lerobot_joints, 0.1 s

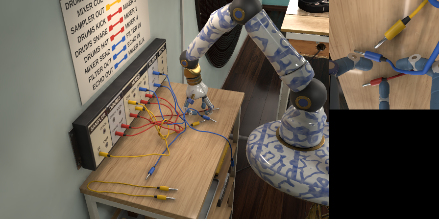R joints 12 37 -5 106 -3 48 14, 451 -132 27, -20 -4 -98, 87 -46 -16, 41, tips 0 -29 133, 25 15 133, -25 15 132. Torso joints 582. Base. Camera 90 1079 896, 33 -76 -56, -93 -37 -5
{"j1.pos": 11.6, "j2.pos": 37.3, "j3.pos": -4.8, "j4.pos": 105.5, "j5.pos": -3.5, "j6.pos": 47.9, "j7.pos": 14.3, "grip.pos": 29, "thumb_x.pos": 0.0, "thumb_y.pos": -28.5, "thumb_z.pos": 132.7, "index_x.pos": 24.6, "index_y.pos": 14.7, "index_z.pos": 132.6, "middle_x.pos": -24.9, "middle_y.pos": 14.6, "middle_z.pos": 132.5, "t1.pos": 581.9, "forward.pos": 0.0, "left.pos": 0.0, "turn_left.pos": 0.0}

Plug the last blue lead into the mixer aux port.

{"j1.pos": 11.6, "j2.pos": 34.6, "j3.pos": -5.1, "j4.pos": 105.8, "j5.pos": -3.4, "j6.pos": 50.4, "j7.pos": 14.3, "grip.pos": 29, "thumb_x.pos": 0.0, "thumb_y.pos": -28.5, "thumb_z.pos": 132.0, "index_x.pos": 25.4, "index_y.pos": 14.8, "index_z.pos": 133.1, "middle_x.pos": -24.3, "middle_y.pos": 14.0, "middle_z.pos": 132.2, "t1.pos": 582.0, "forward.pos": 0.1, "left.pos": 0.0, "turn_left.pos": 0.0}
